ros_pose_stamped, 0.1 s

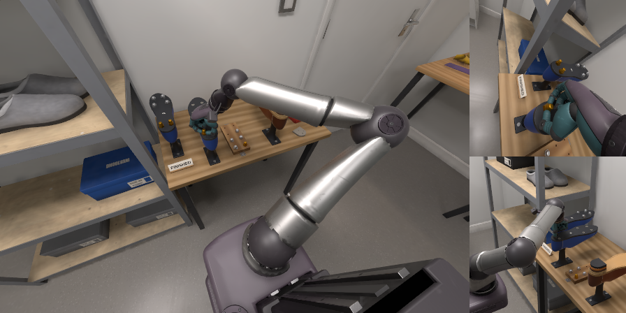R 474 38 167, 0 -1 -100, 67 74 -1, 5, tips 18 33 105, 18 61 107, 7 44 71, -10 40 63, -21 40 57. Base. Camera 11 122 626, 56 -25 -79, -40 -91 0
pose: {position: {x: 0.4738, y: 0.0378, z: 0.1670}, orientation: {x: -0.361, y: -0.933, z: 0.004, w: 0.000}}
gripper: {position: 0.0045}
thumb: {thumb_x: 0.0181, thumb_y: 0.0327, thumb_z: 0.1053}
index: {index_x: 0.0183, index_y: 0.0609, index_z: 0.1074}
middle: {middle_x: 0.0066, middle_y: 0.0436, middle_z: 0.0712}
ring: {ring_x: -0.0099, ring_y: 0.0403, ring_z: 0.0633}
little: {little_x: -0.0211, little_y: 0.0397, little_z: 0.0571}
base: {forward: 0.0000, left: 0.0000, turn_left: 0.000}

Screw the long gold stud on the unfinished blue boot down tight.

pose: {position: {x: 0.4720, y: 0.0366, z: 0.1675}, orientation: {x: -0.604, y: -0.797, z: 0.000, w: -0.003}}
gripper: {position: 0.0000}
thumb: {thumb_x: 0.0189, thumb_y: 0.0404, thumb_z: 0.1024}
index: {index_x: 0.0201, index_y: 0.0508, index_z: 0.1033}
middle: {middle_x: 0.0066, middle_y: 0.0436, middle_z: 0.0688}
ring: {ring_x: -0.0099, ring_y: 0.0403, ring_z: 0.0609}
little: {little_x: -0.0206, little_y: 0.0404, little_z: 0.0559}
base: {forward: 0.0000, left: -0.0002, turn_left: 0.000}
